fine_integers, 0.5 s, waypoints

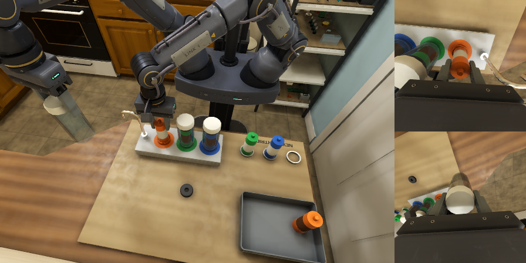R 557 -371 317, 0 0 -100, -22 -98 0, 56. L 435 -199 131, 0 0 -100, 2 -100 0, 38. Base. Camera 814 -12 660, -58 -9 -81, -17 98 1
55713,-37074,31654,-31225,3415,-33,5635,43530,-19900,13066,-31401,-305,68,3807,0,0,0

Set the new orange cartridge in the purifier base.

55709,-37071,31689,-31231,3415,-36,4640,43488,-19895,12511,-31435,-307,-26,5608,0,-4,0
